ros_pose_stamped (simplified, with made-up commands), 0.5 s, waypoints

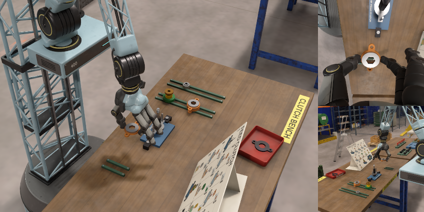R 549 -152 147, 2 -1 -100, 99 13 2, 52, tips 0 -40 176, 30 101 174, 0 36 178, -30 102 173. Base. Camera 1298 -1072 1256, -43 63 -65, 82 58 1
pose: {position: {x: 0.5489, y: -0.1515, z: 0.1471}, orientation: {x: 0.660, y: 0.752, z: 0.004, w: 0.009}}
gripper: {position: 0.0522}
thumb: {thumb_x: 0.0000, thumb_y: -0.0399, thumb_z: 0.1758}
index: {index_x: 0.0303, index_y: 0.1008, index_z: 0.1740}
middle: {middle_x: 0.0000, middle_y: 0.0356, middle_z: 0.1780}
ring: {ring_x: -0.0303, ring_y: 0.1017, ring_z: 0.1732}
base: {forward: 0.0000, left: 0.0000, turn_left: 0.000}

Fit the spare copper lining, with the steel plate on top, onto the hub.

pose: {position: {x: 0.5594, y: -0.0230, z: 0.1772}, orientation: {x: 0.659, y: 0.752, z: 0.004, w: 0.006}}
gripper: {position: 0.0377}
thumb: {thumb_x: 0.0000, thumb_y: -0.0264, thumb_z: 0.1729}
index: {index_x: 0.0303, index_y: 0.0994, index_z: 0.1748}
middle: {middle_x: 0.0000, middle_y: 0.0157, middle_z: 0.1730}
ring: {ring_x: -0.0303, ring_y: 0.0947, ring_z: 0.1761}
base: {forward: -0.0001, left: 0.0000, turn_left: 0.000}
